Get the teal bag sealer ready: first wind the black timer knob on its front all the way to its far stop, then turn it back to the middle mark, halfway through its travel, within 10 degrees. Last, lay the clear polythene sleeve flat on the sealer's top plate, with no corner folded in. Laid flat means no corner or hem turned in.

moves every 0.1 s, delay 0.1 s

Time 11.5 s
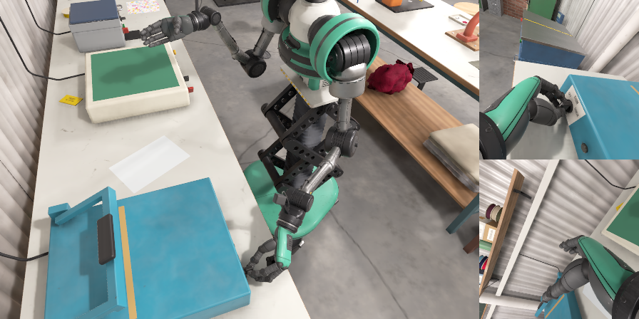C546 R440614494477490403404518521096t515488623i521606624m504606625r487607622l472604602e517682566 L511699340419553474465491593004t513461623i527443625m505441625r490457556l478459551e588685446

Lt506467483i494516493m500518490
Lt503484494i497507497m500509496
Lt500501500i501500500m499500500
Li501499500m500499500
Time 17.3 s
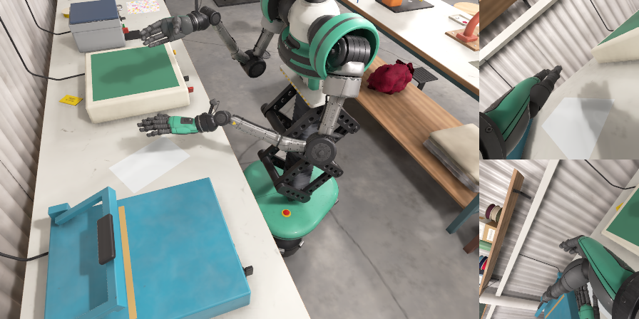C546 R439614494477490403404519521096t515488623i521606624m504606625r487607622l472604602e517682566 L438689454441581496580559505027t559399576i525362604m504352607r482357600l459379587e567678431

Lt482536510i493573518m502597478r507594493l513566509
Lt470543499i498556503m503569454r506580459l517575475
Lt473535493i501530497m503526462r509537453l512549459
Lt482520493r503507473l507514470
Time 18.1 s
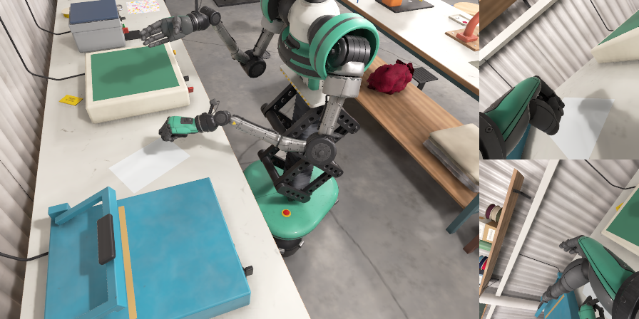C546 R439614494477490403404519521096t515488623i521606624m504606625r487607622l472604602e517682566 L439689454442581496581558505000t522455581i517450625m506456574r490460567l477462561e567678431

L501537507500501494500
L501533504500501497500
L501526502
L501519500
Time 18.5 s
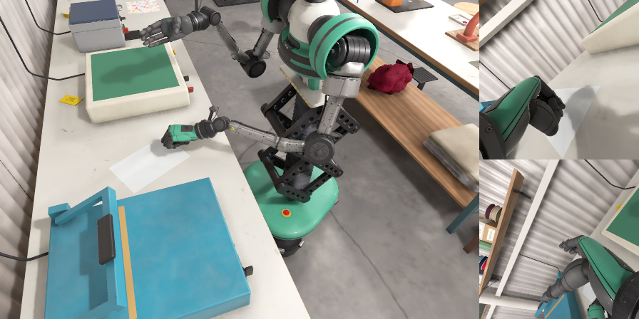C546 R439614494477490403404519521096t515488623i521606624m504606625r487607622l472604602e517682566 L439703456447585497585553504000t521456581i518452625m506456574r490460566l478461560e567680435

L501511500500500499500
hold
L500504500500500499500
Li500502499
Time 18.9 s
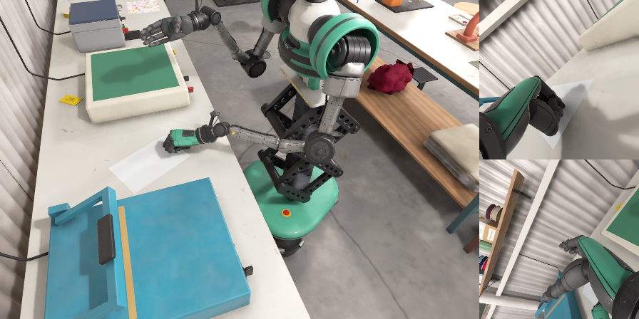C546 R440613494477490403404518521096t515488623i521606624m504606625r487607622l472604602e517682566 L439706456447585497584553504000t521456581i517450625m506456574r490460566l478461560e567680435

Li500503499
L500504500e499498497
Li500502500e497494488
Li500503499e494489481
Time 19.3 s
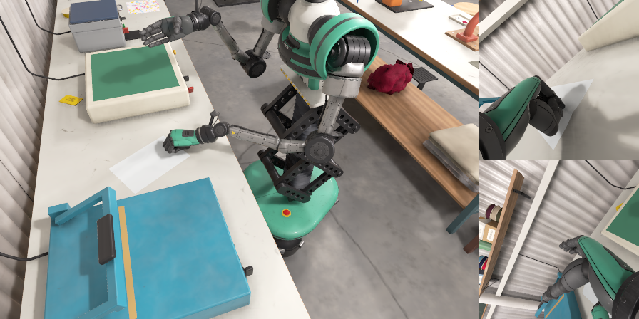C546 R439614494477490403404518521096t515488623i521606624m504606625r487607622l472604602e517682566 L439706457447584497584554504000t521456581i517451625m506456574r490460566l478461560e567680435

Le493487478
L502504498i500503499e495488481
L508502497i500503499e503493487
L515501497500499499500e512498492
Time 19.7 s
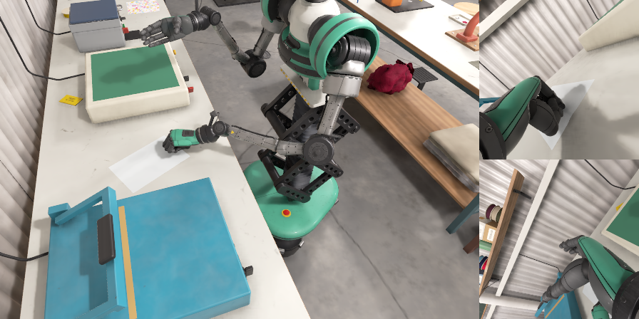C546 R439614494477490403404519521096t515488623i521606624m504606625r487607622l472604602e517682566 L439706456446584497584554504000t521456581i517451625m506456574r490460566l478461560e565675426

L523501496500498499500i500504499e520500494
L528502495500497500500e526500494
L531502494500497500500e528499494
L531502495e529499495
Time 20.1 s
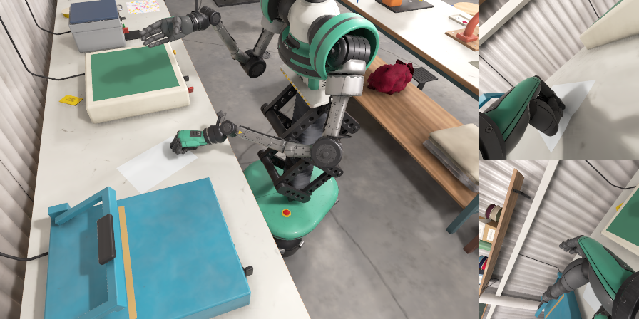C546 R439614494477490403404518520096t515488623i521606624m504606625r487607622l472604602e517682566 L447706455447585496584553506000t521456581i517453624m506456574r490460566l478461560e572675424

L530501494500498499500i500503499e528498495
L530501495500497499500e528496495
L530502495500497499500
L531502495500497500500i500502499
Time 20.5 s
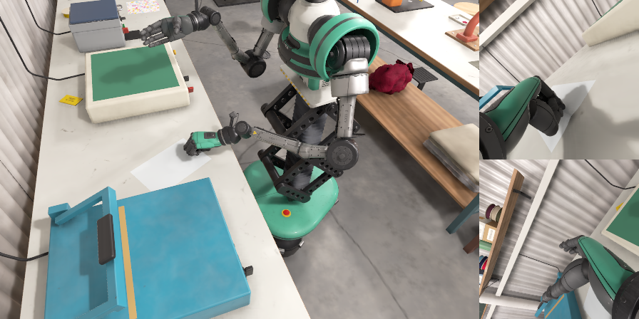C546 R439614494477490403404519520096t515488623i521606624m504606625r487607622l472604602e517682566 L459706453447585494584553509000t521456581i517453624m506456574r490460566l478461560e583674422

L531502494
L531501495500498499500
L530502495500497499500
L530502495
